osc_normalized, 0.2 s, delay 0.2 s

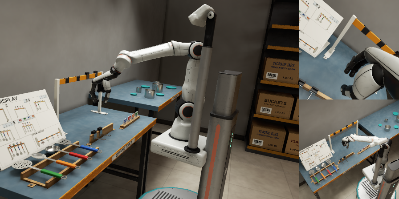R 510 257 214, 0 -3 -100, 99 15 -1, 36, tips 22 38 177, 34 95 178, 9 95 178, -14 57 94, -31 55 85. Base. Camera -424 1429 595, 45 -86 -23, -87 -48 10

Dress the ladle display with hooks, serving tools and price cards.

[-0.096, 0.110, -0.229, 0.000, 0.000, 0.000, 0.48, 0.000, 0.000, 0.000, 0.000, 0.000, 0.000, 0.000, 0.000, 0.000, 0.000, 0.000, 0.000, 0.000, 0.000, 0.000, 0.000, 0.000, 0.000]
